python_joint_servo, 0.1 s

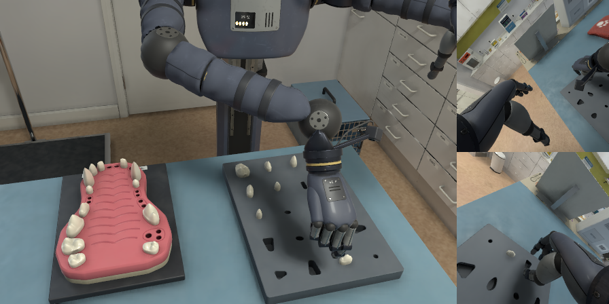R joints 85 0 -97 61 56 -62 62, 664 76 87, 0 -4 -100, 99 16 -1, 20, tips 14 23 125, 15 71 125, 6 44 74, -10 40 66, -21 39 59. L joints 83 55 -50 108 68 -98 43, 546 274 325, 0 0 -100, -100 0 0, 96, tips 15 12 123, 21 -106 124, 4 -106 125, -13 -107 122, -28 -104 102. Torso joints 740. Base. Camera 1133 -159 682, -77 8 -63, 8 100 2
right.servo_j([1.490, 0.008, -1.701, 1.073, 0.977, -1.091, 1.088])
right.gripper.move(0.020)
right.move_thumb(0.014, 0.023, 0.125)
right.move_index(0.015, 0.071, 0.125)
right.move_middle(0.006, 0.044, 0.074)
right.move_ring(-0.010, 0.040, 0.066)
right.move_little(-0.021, 0.039, 0.059)
left.servo_j([1.447, 0.954, -0.881, 1.884, 1.181, -1.714, 0.752])
left.gripper.move(0.096)
left.move_thumb(0.015, 0.012, 0.123)
left.move_index(0.021, -0.106, 0.124)
left.move_middle(0.004, -0.106, 0.125)
left.move_ring(-0.013, -0.107, 0.122)
left.move_little(-0.028, -0.104, 0.102)
torso.move(0.740)
base.move(0.000, 0.000, 0.000)

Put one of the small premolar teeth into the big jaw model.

right.servo_j([1.458, -0.063, -1.657, 0.972, 0.975, -1.055, 1.026])
right.move_thumb(0.015, 0.023, 0.125)
right.move_index(0.015, 0.072, 0.126)
right.move_ring(-0.010, 0.041, 0.065)
left.servo_j([1.452, 0.951, -0.880, 1.881, 1.182, -1.718, 0.752])
torso.move(0.738)
